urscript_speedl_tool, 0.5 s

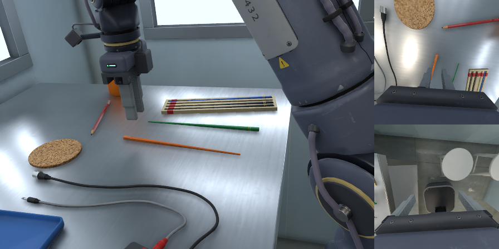R 418 212 644, 0 100 0, 99 0 -14, 110. L -126 274 617, 1 100 0, 24 0 97, 24. Camera 340, -4 45 89, 100 9 0

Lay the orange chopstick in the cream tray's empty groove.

speedl(in_tool([0.000, 0.000, 0.000, 0.00, 0.00, 0.00]), a=5) # right
rq_move(0) # right
speedl(in_tool([0.010, -0.008, 0.058, 0.00, -0.01, 0.22]), a=5) # left
rq_move(198) # left
